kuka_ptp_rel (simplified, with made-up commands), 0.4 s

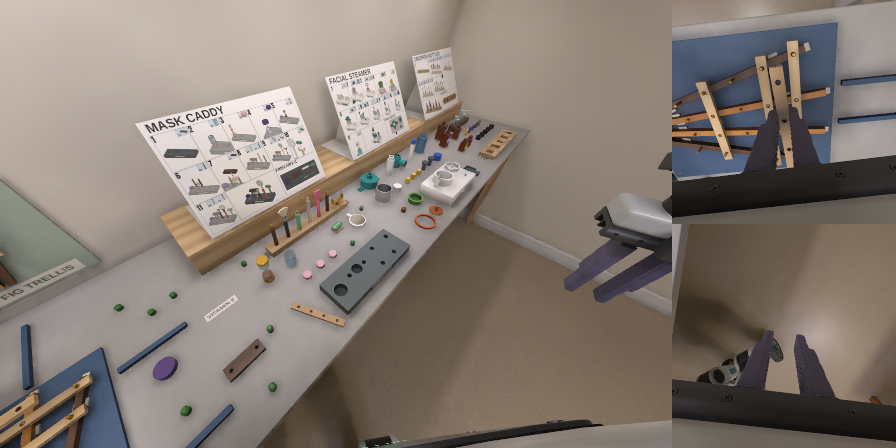R joints 73 103 -64 122 98 -96 -121, 289 -462 198, 1 0 -100, -62 -79 0, 30. L joints 104 129 -104 113 -92 87 -64, 185 567 95, 9 -10 -99, 75 66 1, 15. Torso joints 354. Base. Head -7 45. Camera 151 -10 545, 70 -9 -71, -13 -99 0

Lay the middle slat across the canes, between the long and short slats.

R: PTP_REL {A1 0.00, A2 -0.14, A3 0.05, A4 0.00, A5 -0.03, A6 -0.10, A7 0.14}
L: PTP_REL {A1 -3.57, A2 11.33, A3 -2.82, A4 11.61, A5 -3.07, A6 -4.19, A7 -1.66}
L: GRIP(0.2)
